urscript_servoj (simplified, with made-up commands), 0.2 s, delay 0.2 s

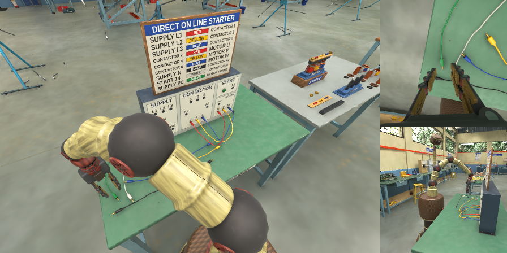R joints -37 17 29 83 3 60 -168, 473 352 76, -15 -7 -99, 40 -92 0, 42. Torso joints 170. Base. Head -25 46. Camera 49 162 802, 62 -30 -72, -43 -90 1
servoj([-0.6512, 0.3010, 0.5033, 1.4435, 0.0460, 1.0515, -2.9314])
rq_move(174)
set_torso([0.170])
set_base([0.000, 0.000, 0.0000])
set_head([-0.4428, 0.8034])

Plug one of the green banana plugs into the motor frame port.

servoj([-0.6533, 0.3034, 0.5045, 1.4423, 0.0510, 1.0456, -2.9284])
